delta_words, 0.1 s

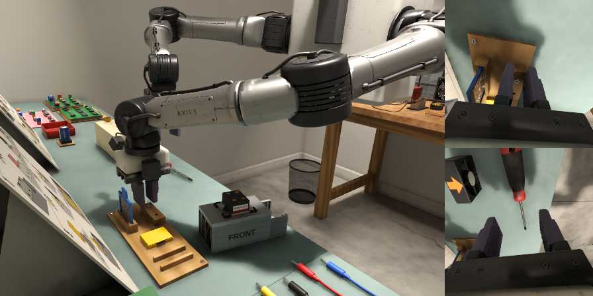R -149 258 833, 0 100 0, 68 0 73, 56. L -153 325 597, 0 100 0, 80 0 60, 17. Camera 368, 1 34 94, 100 -3 0

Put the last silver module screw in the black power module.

R right 0 L down 8 near 1 tipaway 0
